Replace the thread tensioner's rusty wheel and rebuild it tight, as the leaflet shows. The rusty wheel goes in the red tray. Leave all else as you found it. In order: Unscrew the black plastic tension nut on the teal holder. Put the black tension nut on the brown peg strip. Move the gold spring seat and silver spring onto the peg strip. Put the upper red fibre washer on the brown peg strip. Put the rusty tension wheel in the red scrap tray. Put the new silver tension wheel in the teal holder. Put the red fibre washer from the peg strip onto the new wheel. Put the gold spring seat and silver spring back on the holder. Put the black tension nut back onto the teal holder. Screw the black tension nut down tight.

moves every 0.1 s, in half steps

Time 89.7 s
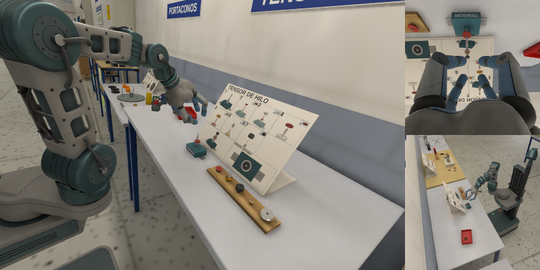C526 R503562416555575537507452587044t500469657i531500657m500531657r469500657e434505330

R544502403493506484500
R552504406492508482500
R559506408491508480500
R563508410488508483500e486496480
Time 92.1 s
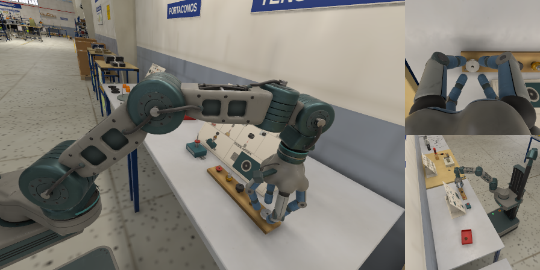C526 R556591337500600500523500597044t500469657i531500657m500531657r469500657e484526333

hold
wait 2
R500508500
R500518500e499506494
R500522500
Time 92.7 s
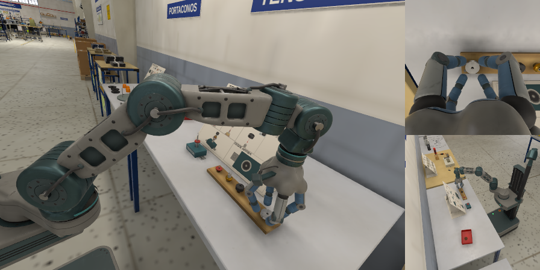C526 R556593337500600500523500597044t500469657i531500657m500531657r469500657e484527332

R500520500
R501512502
hold
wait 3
Rt500505500i496500500m500496500r504500500
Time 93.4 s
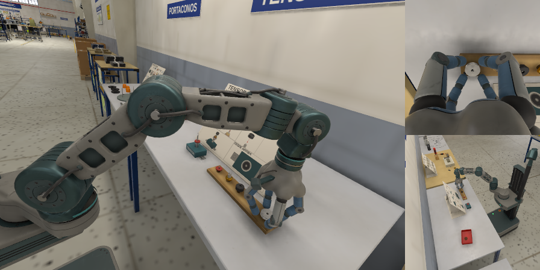C526 R556595337500600500523500597044t500469657i531500657m500531657r469500657e484527332

hold
Rt500505500m500496500r505500500
Rt500503500i496500500m500496500r505500500
Rt500502499i498500499m500497499r503500499
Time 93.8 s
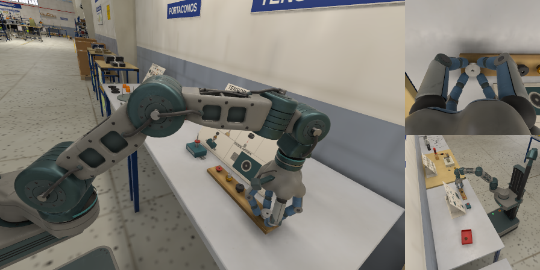C526 R556595337500600500523500597033t500475657i527500657m500527657r474500657e484527332

Rt500508496i488500495m500488495r512500495
Rt500502499i498500499m500497499r503500499
R500498500t500506498i491500497m500491497r509500497
R500484500t500511496i483500493m500483493r517500492
